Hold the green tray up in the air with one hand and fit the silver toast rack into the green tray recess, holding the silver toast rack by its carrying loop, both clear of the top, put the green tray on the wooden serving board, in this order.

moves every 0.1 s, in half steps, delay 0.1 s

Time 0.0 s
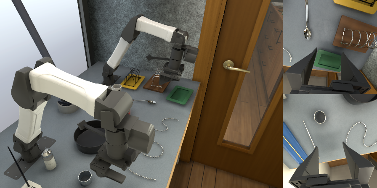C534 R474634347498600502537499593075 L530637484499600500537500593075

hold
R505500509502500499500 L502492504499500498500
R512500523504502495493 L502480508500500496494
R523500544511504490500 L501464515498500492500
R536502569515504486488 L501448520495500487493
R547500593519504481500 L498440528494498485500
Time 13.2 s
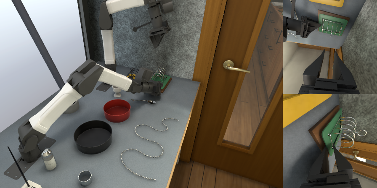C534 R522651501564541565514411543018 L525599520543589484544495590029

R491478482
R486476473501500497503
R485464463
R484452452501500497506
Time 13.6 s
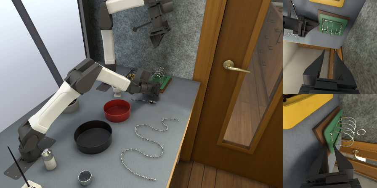C534 R519650497564541566514411543021 L525599520543589484544495590029

R481442445500500500500
R478438444500500500503
R476442454
R480454465
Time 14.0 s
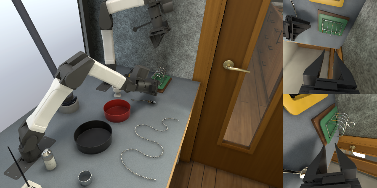C534 R516640487564541565514410542030 L525599520543589484544495590029

R486472478498498501500
hold
hold
hold
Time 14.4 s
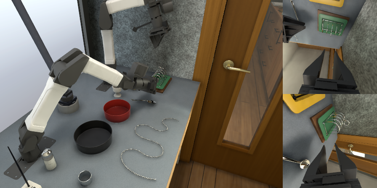C534 R514637485563541565514411543030 L525599520543589484544495590029

hold
hold
hold
hold
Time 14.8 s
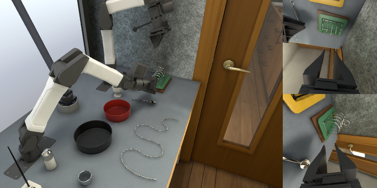C534 R514637485563541565514411543030 L525599520543589484544495590029

hold
hold
hold
hold
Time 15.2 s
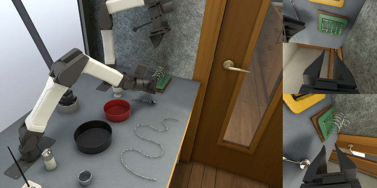C534 R514637485563541565514411543030 L525599520543589484544495590029

done
